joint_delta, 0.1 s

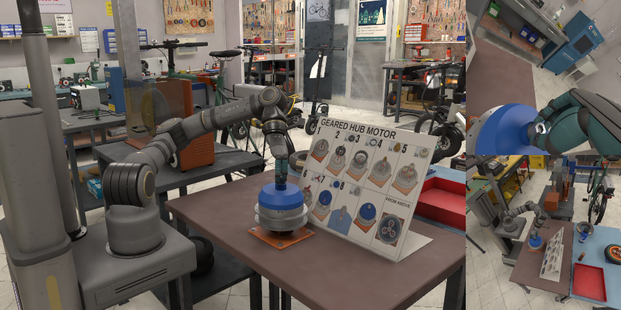R joints -42 80 -109 95 42 95 66, 402 -166 160, 0 0 -100, -64 -77 0, 10, tips 9 27 104, 18 49 104, 3 51 105. Torso joints 466. Base. Camera -260 -860 520, 57 77 -29, 80 -60 -4

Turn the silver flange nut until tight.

R532501502460495552562490t510525490i499489496m500494497 B500500500
